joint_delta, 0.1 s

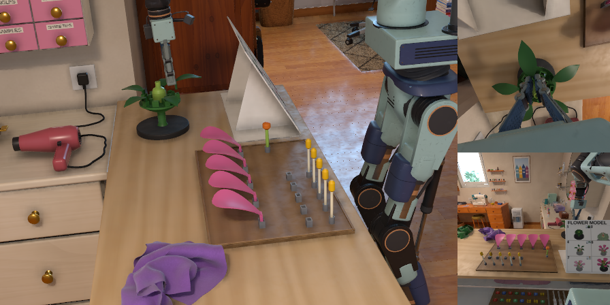R joints -12 75 -55 49 53 78 148, 684 -89 942, -5 -1 -100, -9 100 -1, 8. Torso joints 438. Base. Camera 650 1708 1527, -6 -90 -42, -99 10 -7

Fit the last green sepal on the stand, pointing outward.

R496504494509513493493492 B500500500
